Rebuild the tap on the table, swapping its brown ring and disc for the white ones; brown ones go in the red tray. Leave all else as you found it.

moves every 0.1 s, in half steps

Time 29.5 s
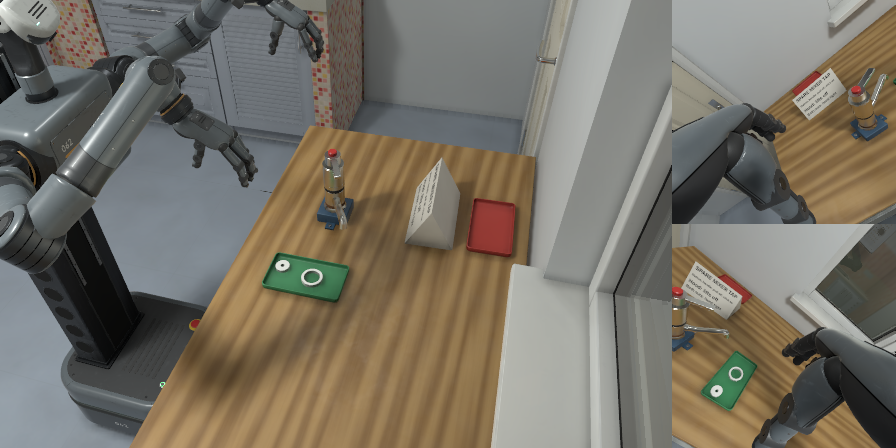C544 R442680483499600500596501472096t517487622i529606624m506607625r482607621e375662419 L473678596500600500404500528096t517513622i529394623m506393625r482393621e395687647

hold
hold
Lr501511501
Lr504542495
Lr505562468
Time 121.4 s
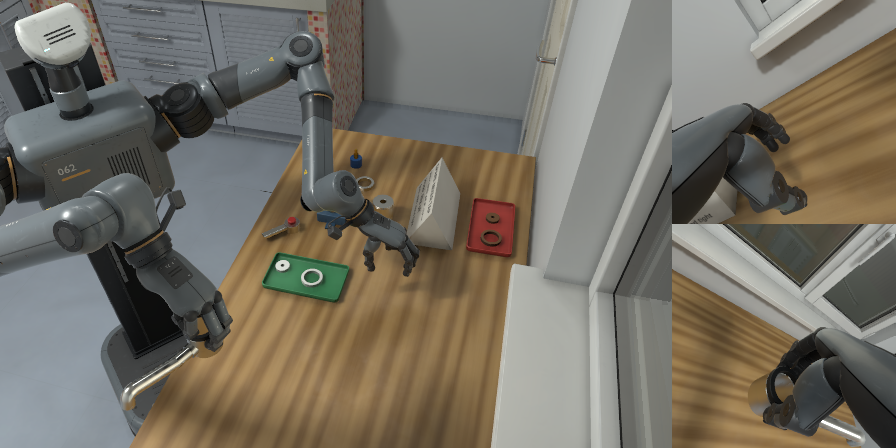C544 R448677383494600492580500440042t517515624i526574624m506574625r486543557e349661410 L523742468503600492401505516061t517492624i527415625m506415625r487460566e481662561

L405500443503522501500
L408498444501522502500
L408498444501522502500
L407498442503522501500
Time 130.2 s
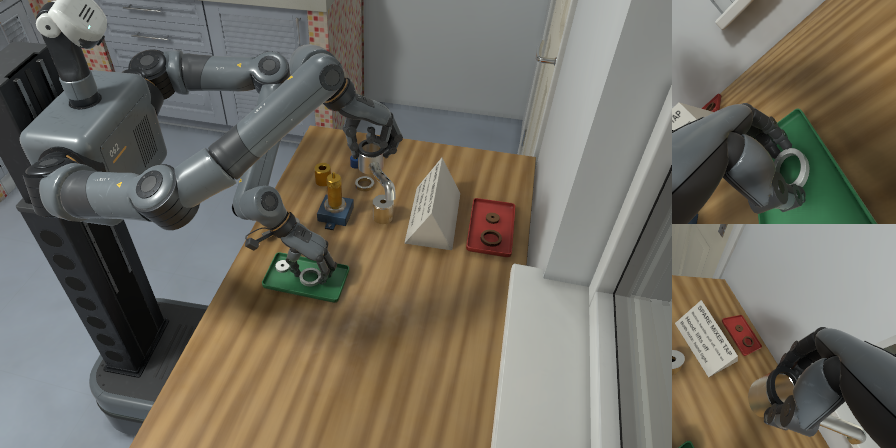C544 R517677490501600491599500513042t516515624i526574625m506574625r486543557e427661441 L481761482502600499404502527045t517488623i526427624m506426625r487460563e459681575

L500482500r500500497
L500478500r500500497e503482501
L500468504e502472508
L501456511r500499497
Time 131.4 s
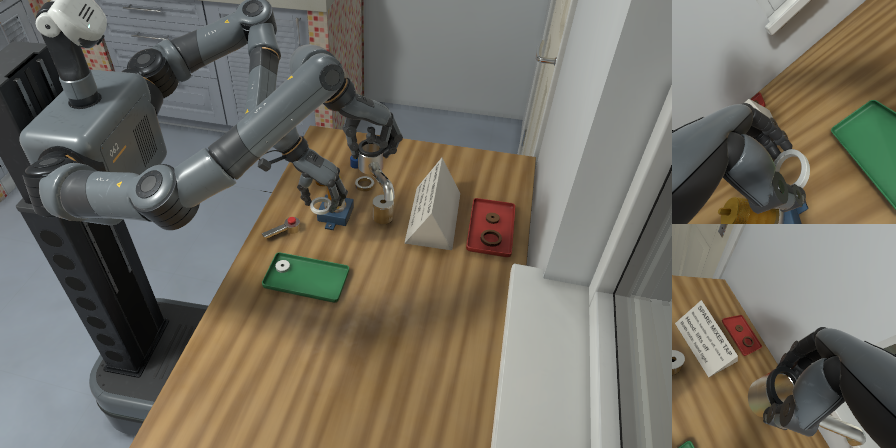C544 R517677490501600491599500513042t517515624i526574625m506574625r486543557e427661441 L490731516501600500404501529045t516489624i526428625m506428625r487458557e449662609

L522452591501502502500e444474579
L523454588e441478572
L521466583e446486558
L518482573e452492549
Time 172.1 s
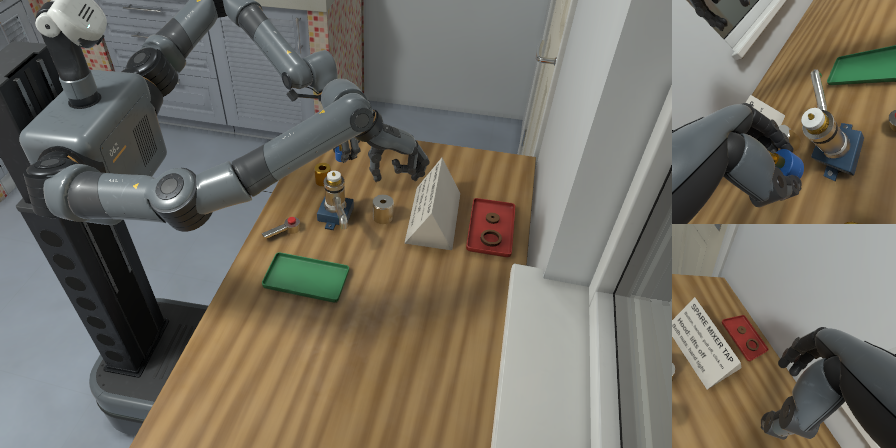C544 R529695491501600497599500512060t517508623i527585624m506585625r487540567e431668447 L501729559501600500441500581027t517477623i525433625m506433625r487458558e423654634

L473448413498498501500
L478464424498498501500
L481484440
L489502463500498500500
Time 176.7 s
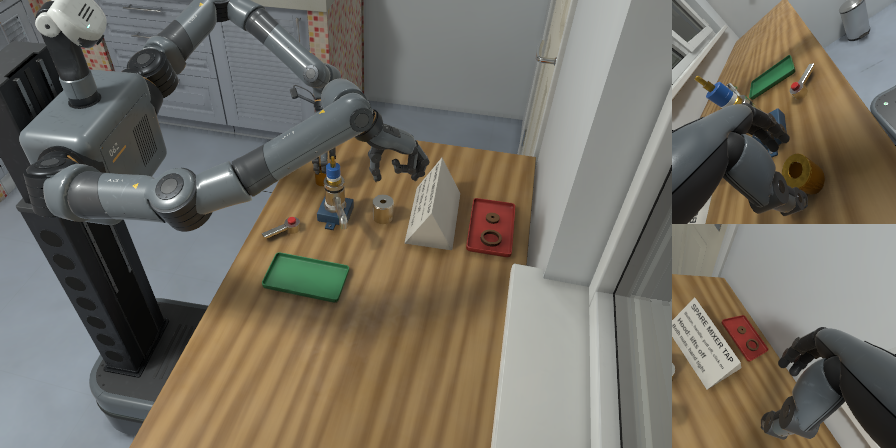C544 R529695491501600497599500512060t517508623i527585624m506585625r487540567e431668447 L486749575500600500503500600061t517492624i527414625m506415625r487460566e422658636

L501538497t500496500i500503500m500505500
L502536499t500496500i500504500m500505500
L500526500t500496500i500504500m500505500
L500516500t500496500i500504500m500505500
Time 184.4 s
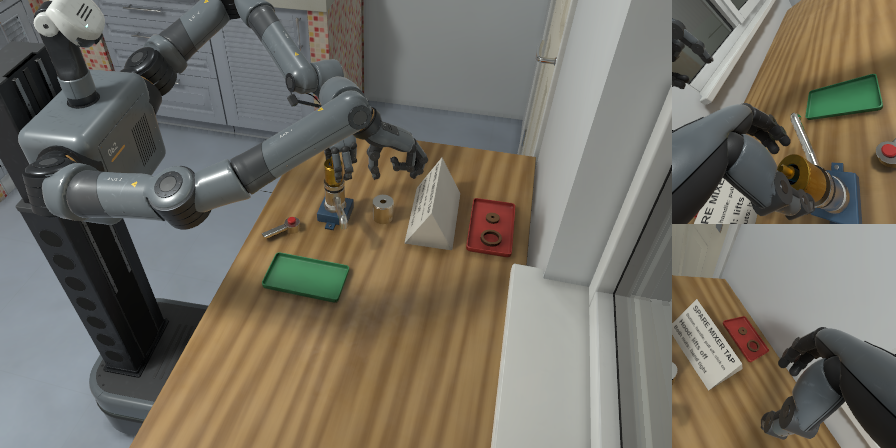C544 R529694493501600496599499513060t517508623i527585624m506585625r487540567e431668448 L500724537500600500467500594064t521500623i527419625m506418624r487460566e435650622

R505504491 L540504468500504500500t490497500
L511500448t493495500
R494496492 L484500446t496492500
R494496496 L461500463t503490501
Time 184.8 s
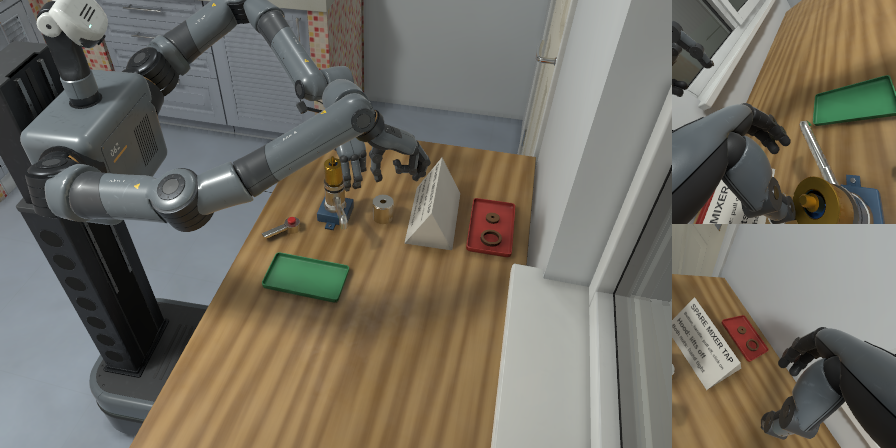C544 R530695491501600497599500513060t517508623i527585624m506585625r487540567e431668447 L503725528501600500469500595059t503494622i527419625m506418624r487460566e440650616

L445502486t510490502
R496498500 L446504516t511496502
R494496505 L459506545t511505501
R498496510 L490508560t510513501
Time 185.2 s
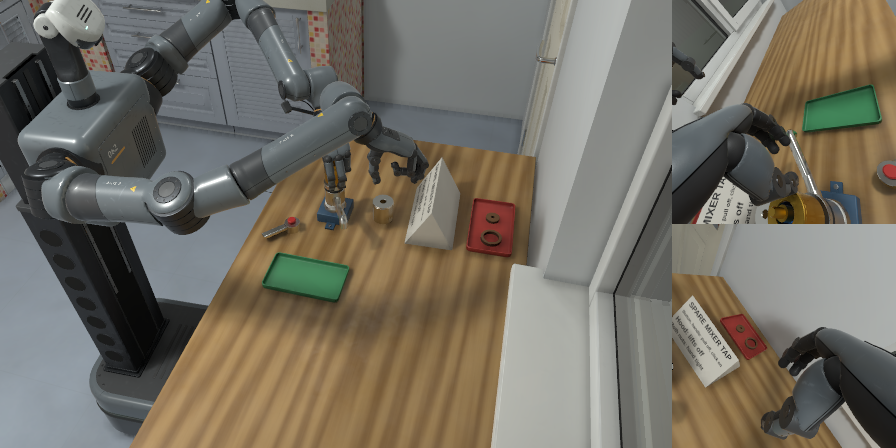C544 R529694489501600497599499512060t517508623i527585624m506585625r487540567e430668447 L494723529501600500470500595036t520471622i527419625m506418624r487460566e437649620

R504500514 L521512559t505521502e485506520
R508502512 L546514542t498526502e503506501
L559512519t488528502e518506483
L556510487t480517500e527506472
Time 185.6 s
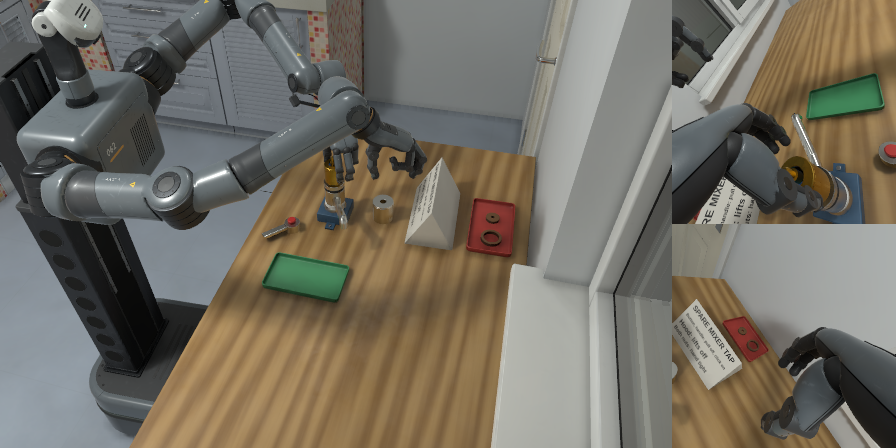C544 R529694493501600496599499513060t517508623i527585624m506585625r487540567e431668448 L501724536500600501467500595068t526503623i527419625m506418624r487460566e436650621

R508508498 L533506456498502501500t483499500
R500502487 L494502443t491494499
R494496483 L461498450t498490500
R491494491 L443498476t506490501
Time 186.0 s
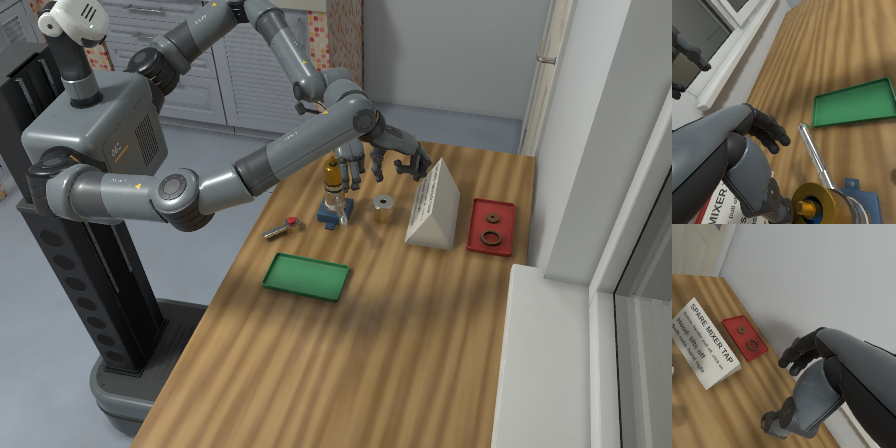C544 R530695491501600497599500513060t517508623i527585624m506585625r487540567e431668447 L502725526501600500470501595058t500493621i527419625m506418624r487460566e440650616

L440502508t511492502
R494496505 L455506541t518501502
R494496511 L482508561t514511502e470500536
R500498515 L517510560t508518502
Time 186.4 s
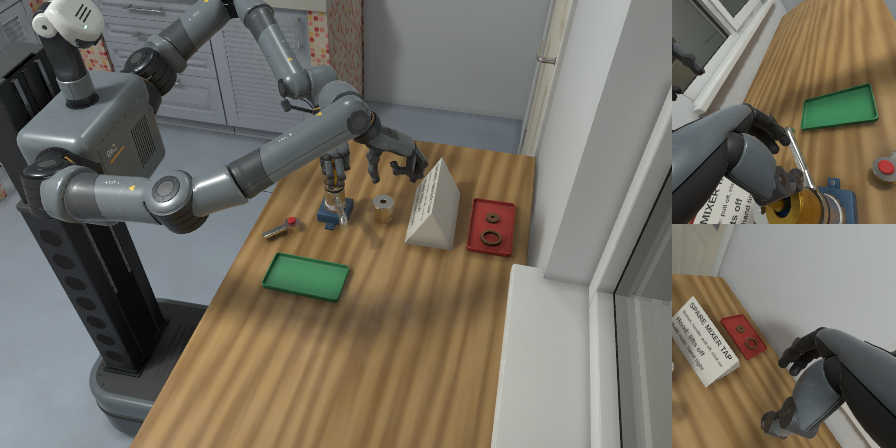C544 R528694490501600497599499512060t517508623i527585624m506585625r487540567e430668447 L494724531500600500470500595038t527473621i527419625m506418624r487460566e436649621

R507502515 L545510545t499523502
L559512517t493524501
L554510484t488512500
R505504491 L524504451t490500500
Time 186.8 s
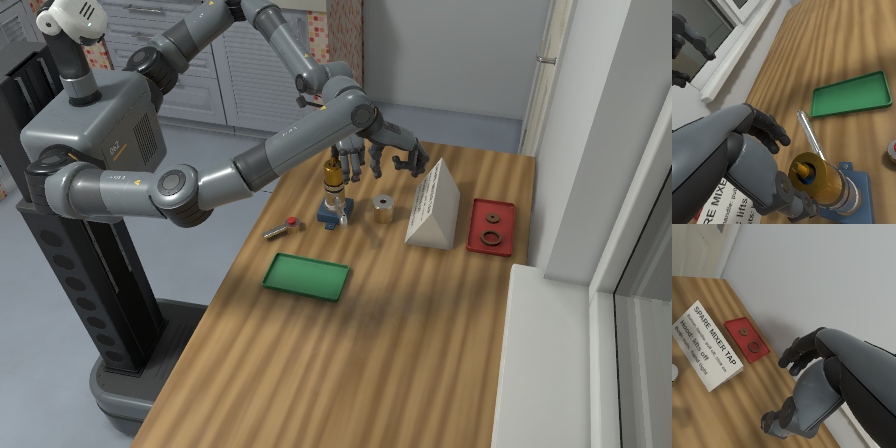C544 R530694494501600496599500513060t517508623i527585624m506585625r487540567e431668448 L503725536500600500468500595068t525503623i527419625m506418624r487460566e438651619

R497500484 L490500441t492494500
R492496484 L461498450t496489500e503484483
R493496490 L443500472t505487501e489480501
L441502505t511490502e477488522
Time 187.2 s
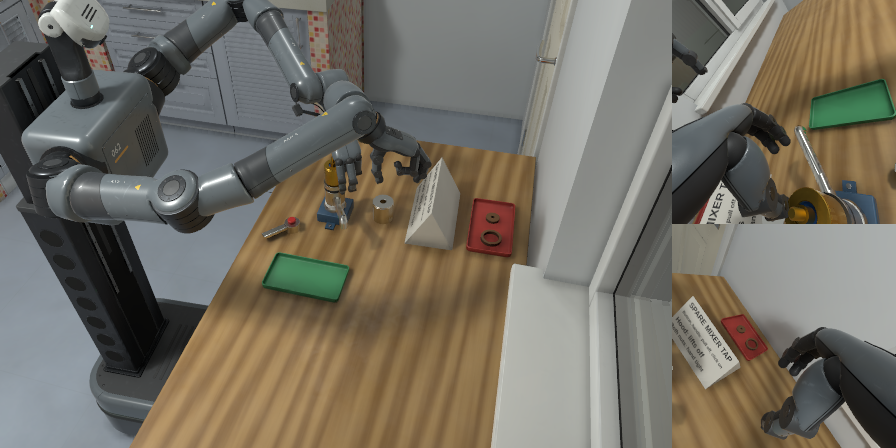C544 R530695490500600497599500512060t517508623i527585624m506585625r487540567e431668447 L500725526501600499471501596050t500485621i527419625m506418624r487460566e440649616

R493494503 L443502533t520496503e465492538
R492494510 L443504548t518508502
R499496516 L453508551t510516502
R505502515 L501512555t503515501
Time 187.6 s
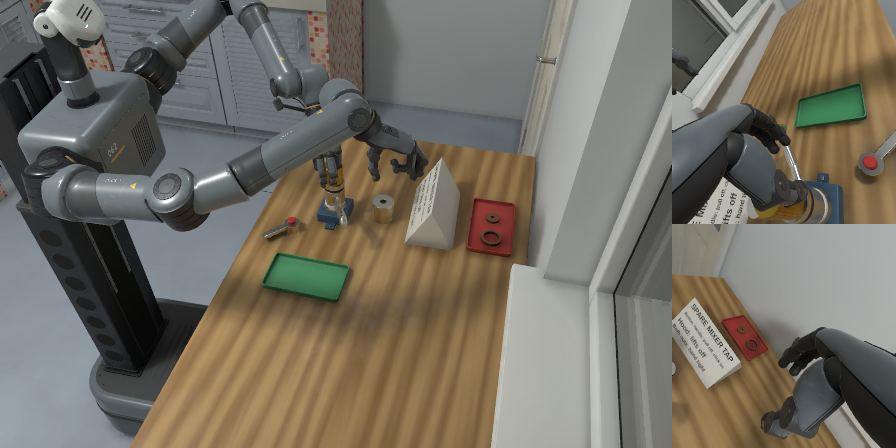C544 R529694492501600497599499512060t517508623i527585624m506585625r487540567e430668447 L489725535501600500469501595052t522487624i527419625m506418624r487460566e432648624

L547514553t497504500
R503502492 L542510529t495499500
R499500489 L514502502
R495498494 Lt498499500
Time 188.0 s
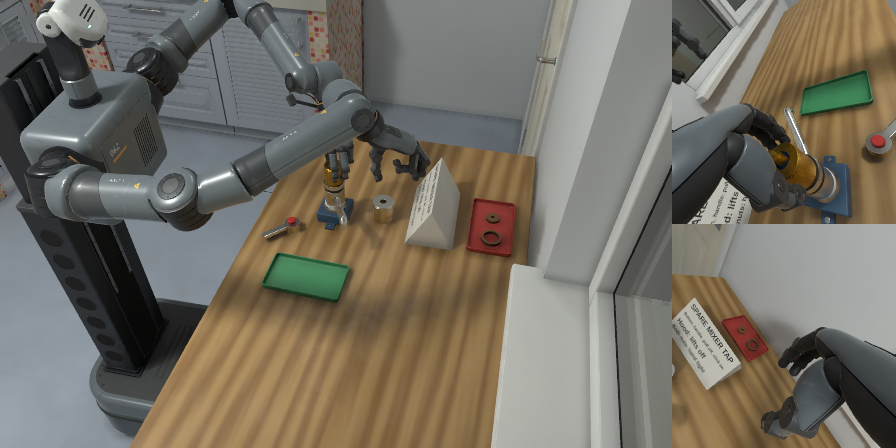C544 R530695491501600497599500512060t517508623i527585624m506585625r487540567e431668448 L496727540500600500468500595053t518488624i527419625m506418624r487460566e432651625

hold
hold
hold
R503500501
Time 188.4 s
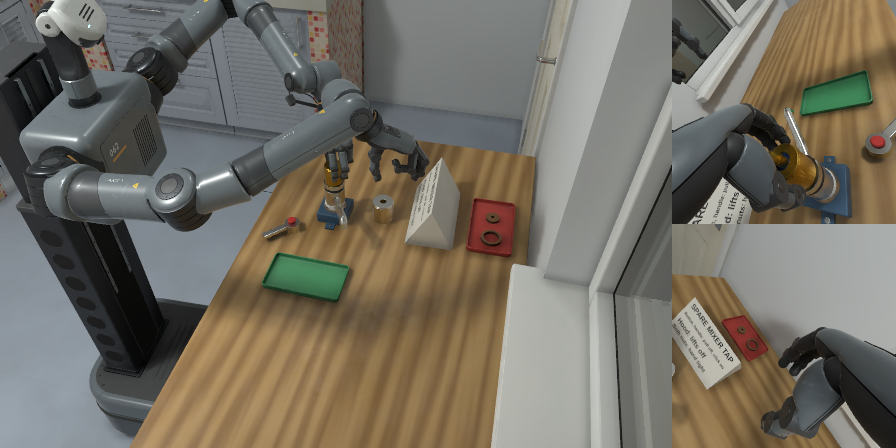C544 R529695491501600497599500512060t517508623i527585624m506585625r487540567e431668447 L496727540500600500468500595053t517488624i527419625m506418624r487460566e432651625

L500500500
R498498501 L500500500
hold
hold
hold
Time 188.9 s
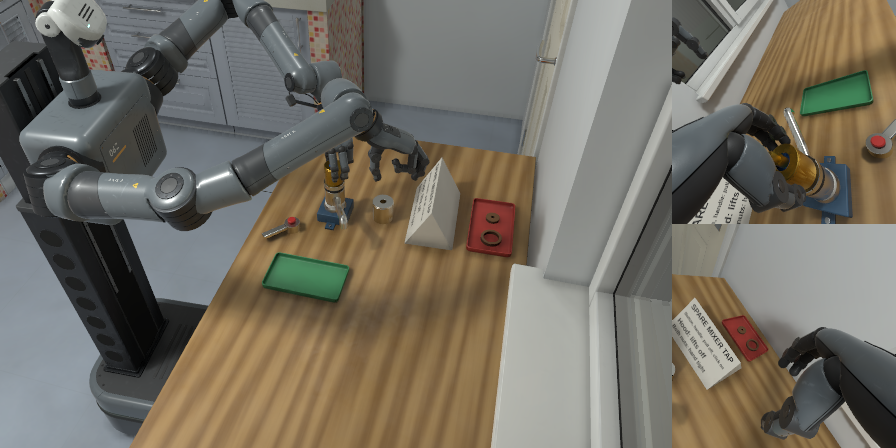C544 R529694491501600497599500512060t517508623i527585624m506585625r487540567e431668447 L496727540500600500468500595053t517488624i527419625m506418624r487460566e432651625

L500500500500506500500t500494500i500505500m500506500
L500500500500512500500t500489500i499511500m500511500
L500500500500514500500t500488500i499512500m500512500
L500500500500516500500t500502500i499512500m500512500
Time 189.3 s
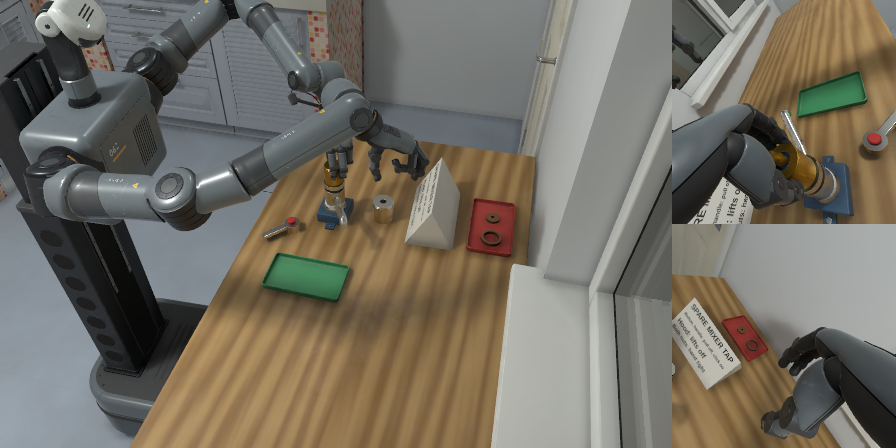C544 R529694491501600497599500512060t517508623i527585624m506585625r487540567e431668447 L496727540500600500475500597039t517483624i526426625m506427625r487460566e433652625

L501500497500528500500t501483496i499510497m500506497r500500499e515506489
L500500500500544500500t503462487i499518494m500513493r500500497
L499500503500552500500t506447476i498524491m500519490
L500498500500556500500t505454482i498523493m500517493r500500497
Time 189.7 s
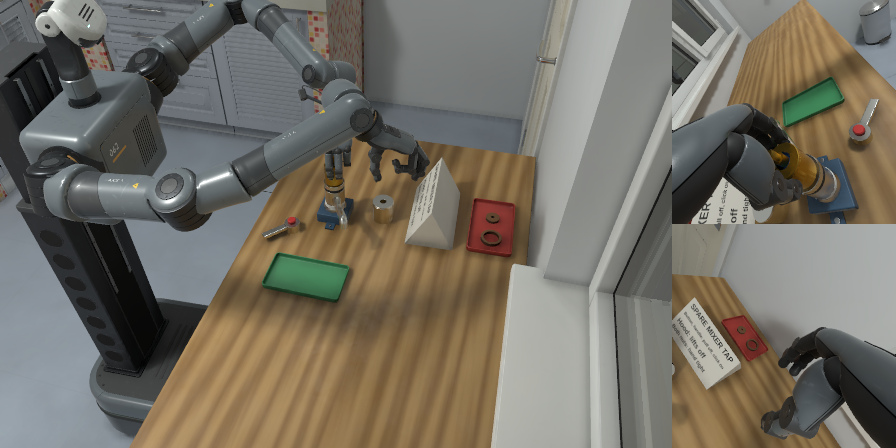C544 R530695491501600497599500512060t517508623i527585624m506585625r487540567e431668447 L496727540500600500499500600036t517481623i526427625m506430624r487460564e438655622

L499498498500558500500t506457483r500500497e533516467
L499498498500558500500t505464487i498521494m500515494r500500497
L499498498500556500500r500500497
L498498501500556500500t504459484i498524493m500517493r500500497
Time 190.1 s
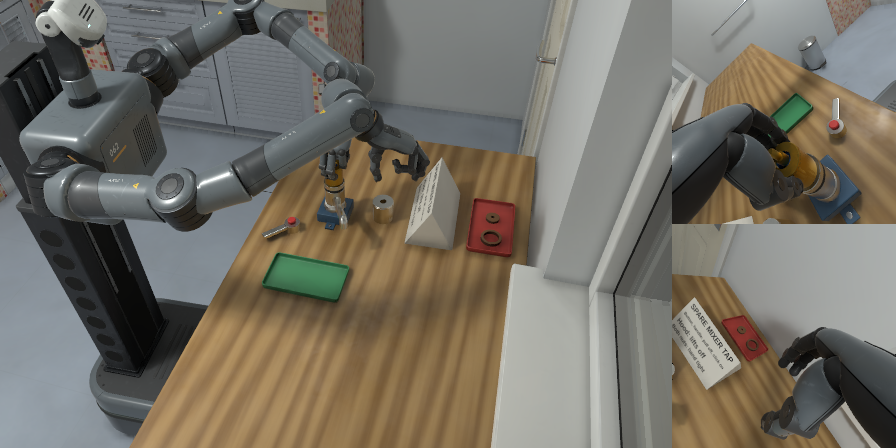C544 R530695491501600497599500512060t517508623i527585624m506585625r487540567e431668447 L497727540500600500545500590036t519480623i526426625m506430624r487460560e445659614

L496498502500556500500t504454480i498527491m500519492e527512459
L496498502500554500500t504453478i498529490m500520491r500499498
L496498502502542499500
L495498504502528499500t503453479m500519492r500499499
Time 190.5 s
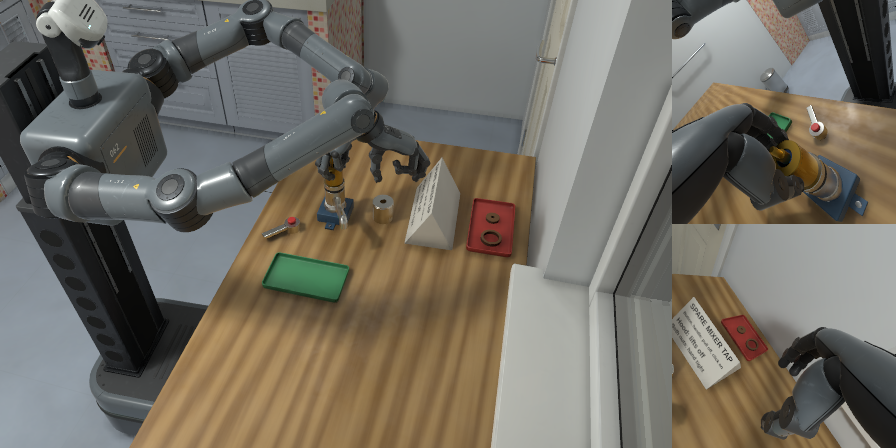C544 R530695491501600497599500512060t517508623i527585624m506585625r487540567e431668447 L497727539500600500573500568035t520479623i526425625m506431623r487459557e450661606

L496498502500496500500
Lr500499499
L494498507500496500500
hold
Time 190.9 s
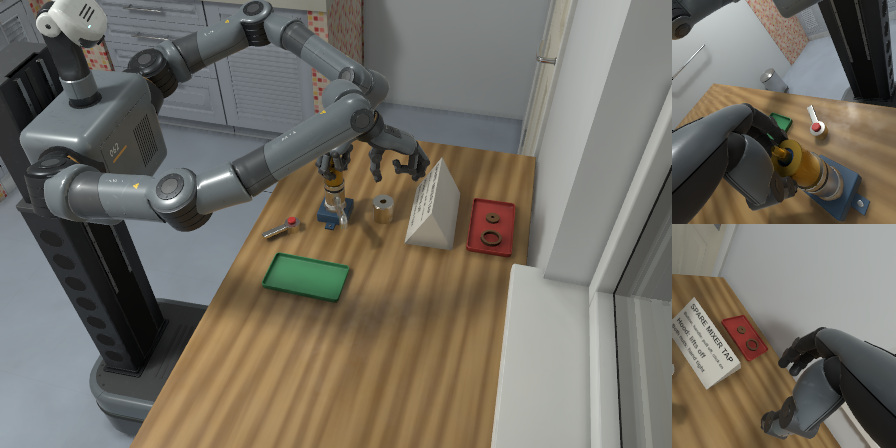C544 R530695491501600497599500512060t517508623i527585624m506585625r487540567e431668447 L497727539500600499572501569031t512477622i526426625m506433623r486458556e450662607

hold
L494496507t509463486i498524493m500512495
Lt504485497i499509498m500505498
Lt500501500i500499500m500499500
Lt500501500i500499500m500499500
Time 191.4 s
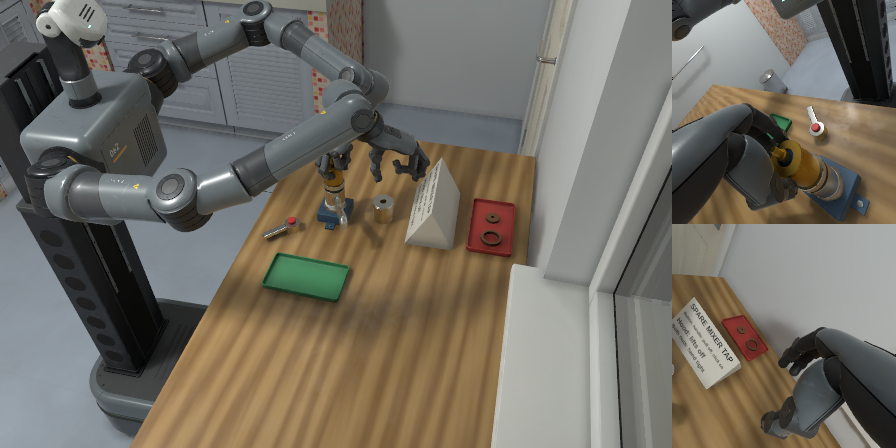C544 R530695491501600497599500512060t517508623i527585624m506585625r487540567e431668447 L497727539500600499573501569035t511479623i526424625m506432623r486458556e450662607

Lt500501500i500499500m500499500
Lt501501500i500498500m500499500
L497496503t501504500i500495500m500496500r500500501
L499492503t504511500i501490500m500489500r500501505
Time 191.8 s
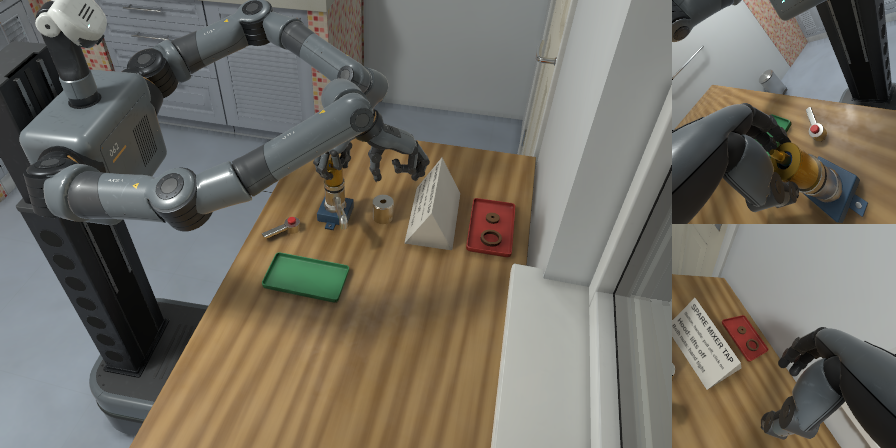C544 R530695492501600497599500513060t517508623i527585624m506585625r487540567e431668447 L496726539500600499573501569043t512483623i527420625m506427624r487458557e450662607

R499500498 L500480500t505517500i501486500m500481500r500503506
L500464500t504515501i501486500m500482501r500502507
L500442500t502508501i501493500m500490501r500500505e493474499
L502430499500498500500t501502500i500499500
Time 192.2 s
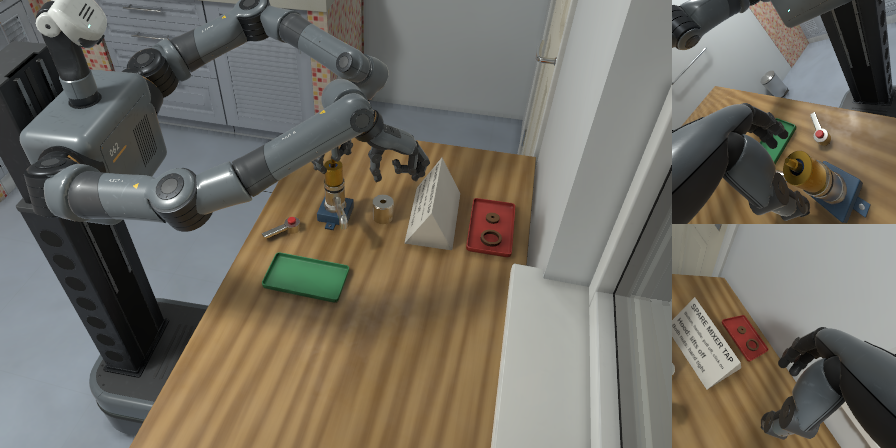C544 R530695491501600497599500513060t517508623i527585624m506585625r487540567e431668447 L497717539500600499572501569075t517499624i528406625m506408625r487460565e449659607

R497498499 L510444498500484500500t500499500i500503500r500500502
L522472496500470500500m500501500
L542510496500462500500
L557546494500456500500
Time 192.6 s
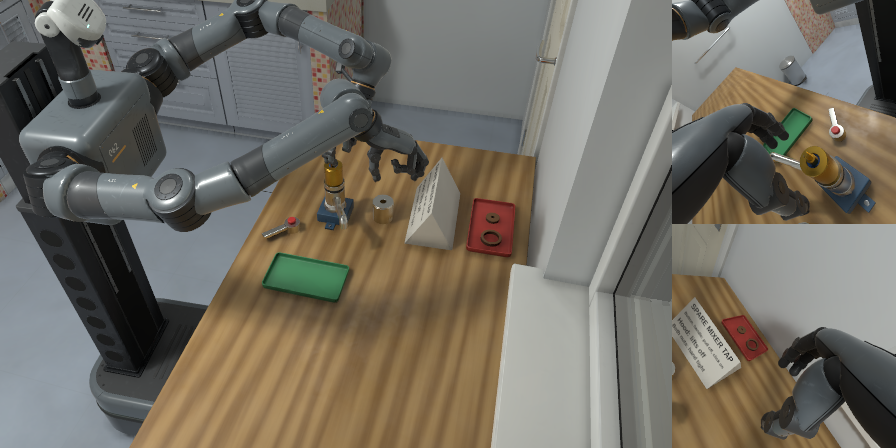C544 R529694491501600497599499512060t517508623i527585624m506585625r487540567e431668447 L503714539500600500555501584073t517498624i528408625m506409625r487460566e448657607

R503502501 L566574491500452500500e515522484
L571584491500450500500
L571588491500448500500
R499498503 L567588493500448500500
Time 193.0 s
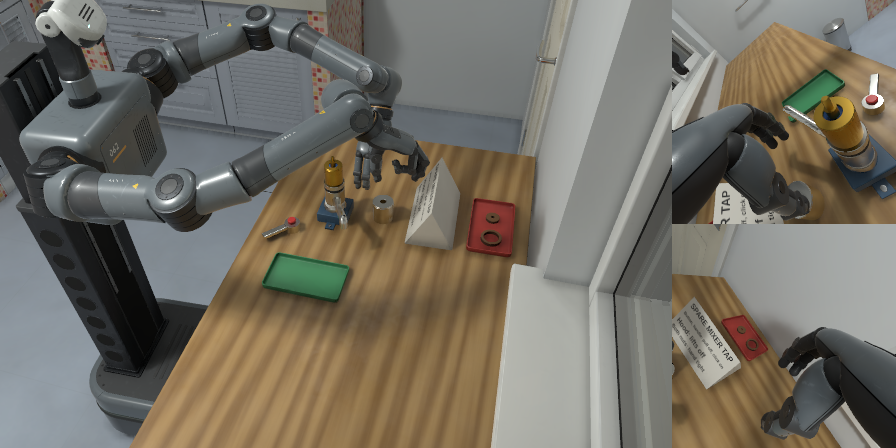C544 R530695491501600497599500512060t517508623i527585624m506585625r487540567e431668447 L518732537499600500520501598073t517498624i528408625m506409625r487460566e452663603

L559578495501450497500e512528483
L547564496501454497500e506514489
L527546496501456497500
L513532499499460498500
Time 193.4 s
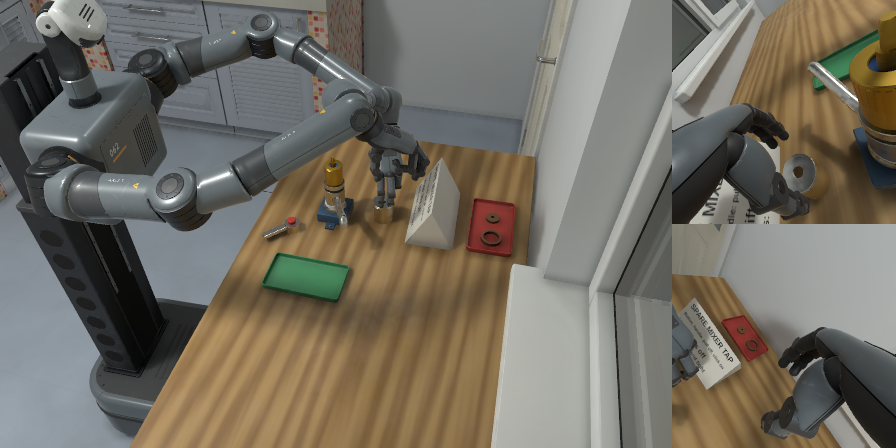C544 R530695491501600497599500512060t517508623i527585624m506585625r487540567e431668447 L526744536499600500486500599073t517498624i528408625m506409625r487460566e454667600

L504516500499476498500
hold
L499502498
hold
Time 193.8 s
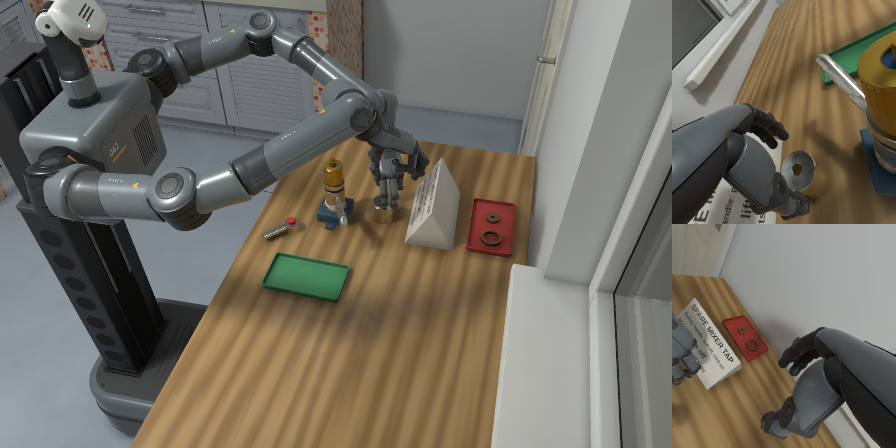C544 R530694491501600497599500512060t517508623i527585624m506585625r487540567e431668447 L527745536500600500479500598073t517498624i528408625m506409625r487460566e453667602

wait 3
L498500501
hold
R499500498 L499498498
L499498498
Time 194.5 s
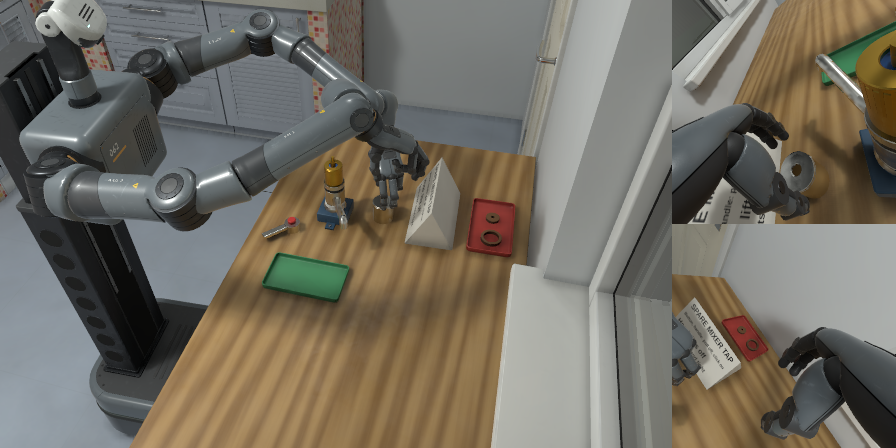C544 R529695491501600497599500512060t517508623i527585624m506585625r487540567e431668447 L527745536500600500480500598073t517498624i528408625m506409625r487460566e453667602

hold
L500510500t500495500i500504500m500505500
L502526499
L502538499t500495500i500504500m500505500
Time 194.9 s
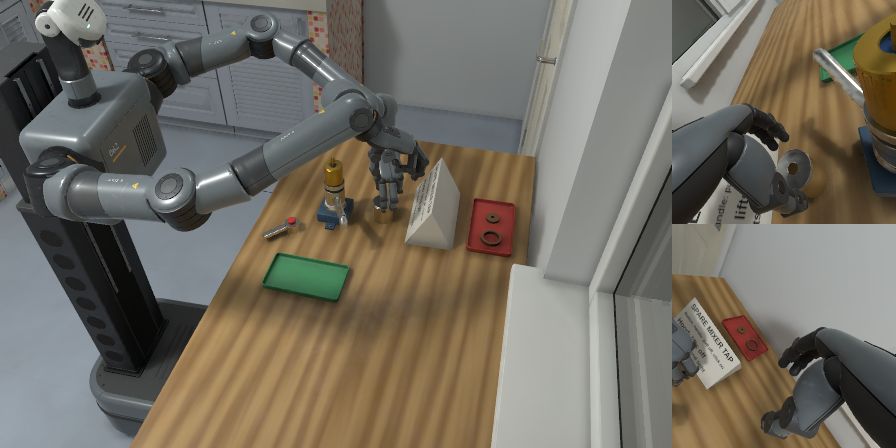C544 R529694491501600497599500512060t517508623i527585624m506585625r487540567e431668447 L527749536500600500480500598065t517494624i527412625m506413625r487460566e454668601

L502540499t500495500i500504500m500505500e506516489
L500534500t500495500i500504500m500505500
L499522498t500496500i500504500m500505500
L498512501t500496500i500504500m500505500
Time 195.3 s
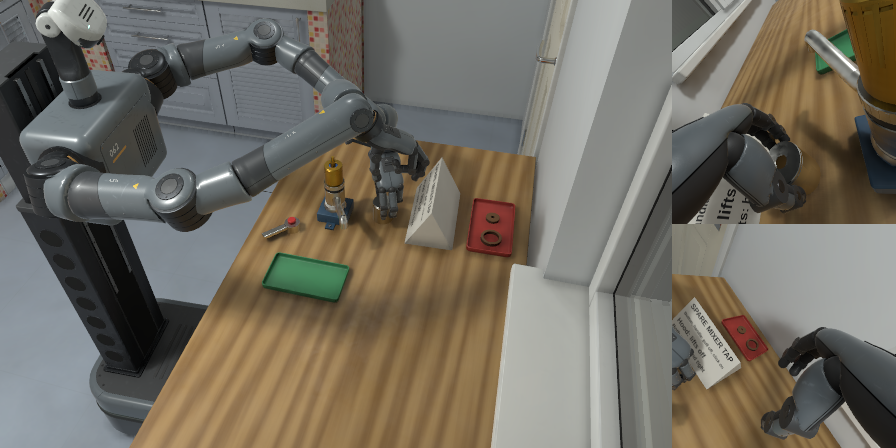C544 R529695491501600497599500512060t517508623i527585624m506585625r487540567e431668447 L527755536500600500480500598054t517489624i527417625m506419625r487460566e455671600

Lt500496500i500505500m500505500
Lt500496500i500505500m500506500
Lt500501500i500505500m500501500
Li500505500
Lt501491499i500503499m500505498r500500499
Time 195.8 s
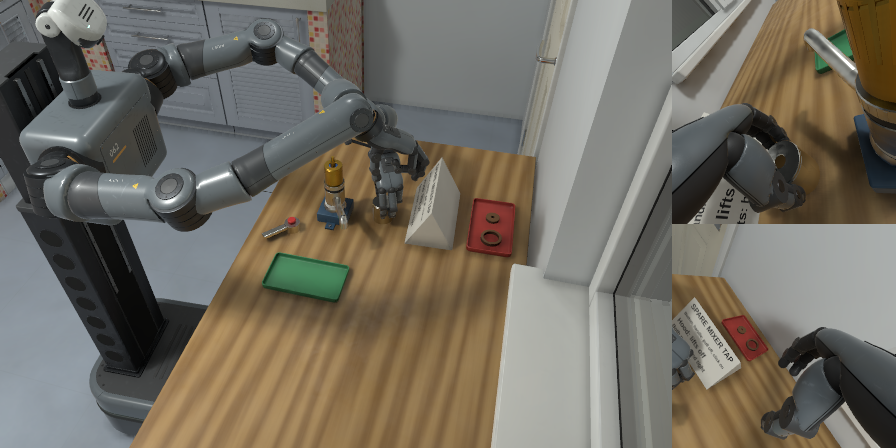C544 R529695491501600497599500512060t517508623i527585624m506585625r487540567e431668447 L527756536500600500480500598050t517489624i526422625m506422625r487460566e455672600

L501492502t501480498i500506499m500509498r500500497
L500478500t502473496i499509499m500512497
L499456498500498500500t502476496i499510499r500500497
L497434499t502476495i499513498m500514496r500500497
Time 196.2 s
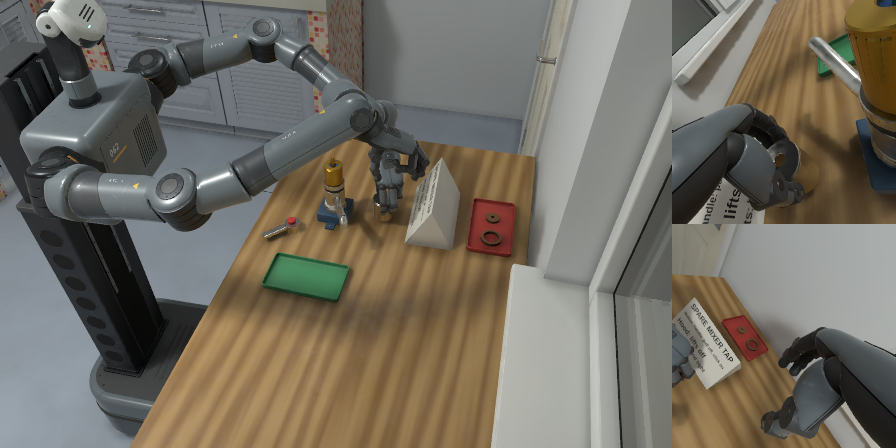C544 R530695491501600497599500512060t517508623i527585624m506585625r487540567e431668447 L527751536500600500479500598046t517485624i526422625m506423625r487460563e454669601

R498498501 L496416500500498500500r500500497e486452513
L492406502500498500500r500500497e483446515
L486400502500498500500e478446519
L479400503500496500500r500499497e475450523
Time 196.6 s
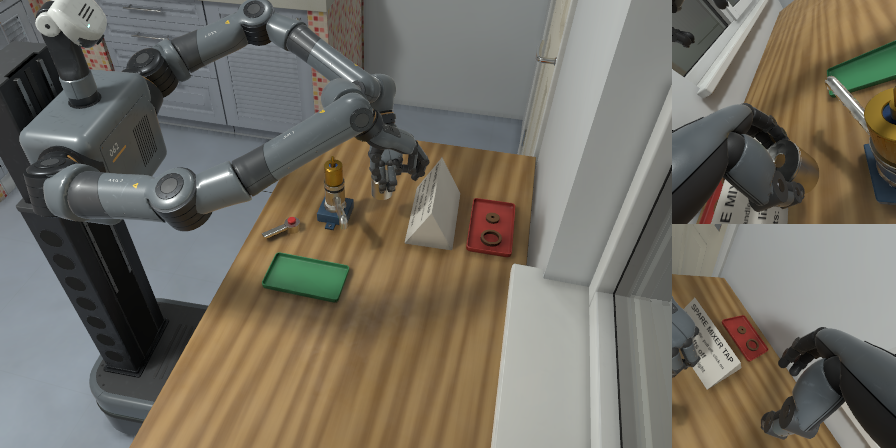C544 R529695491501600497599500512060t517508623i527585624m506585625r487540567e431668447 L525732536500600500477500597046t517485623i526422625m506423625r487460560e450658604

L471402505e471450527
L460406505501498502500e465452529
L446412507501498502500r500499499e458456537
L432428510500496500500e449462548
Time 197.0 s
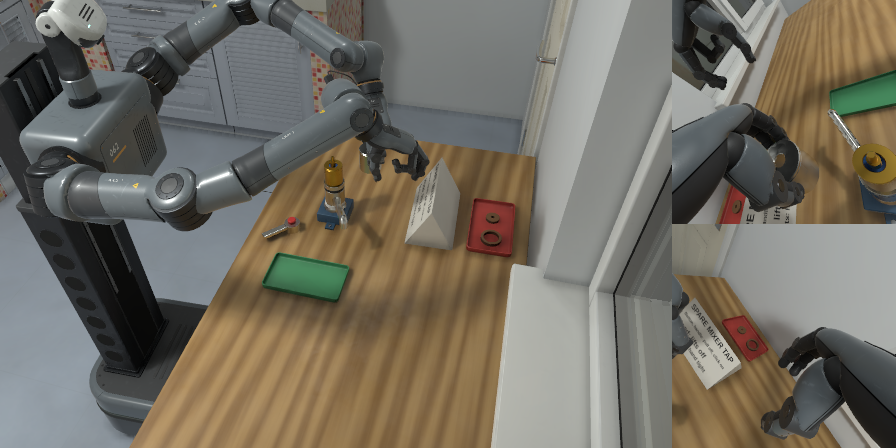C544 R529694491501600497599500512060t517508623i527585624m506585625r487540567e431668447 L519713537500600500475500597046t517485623i526422625m506423625r487459557e442648611

L422444512500496500500e445468552
L416460513e445480552
L424480511501498502500e452490544
L443504506501498502500e466498531
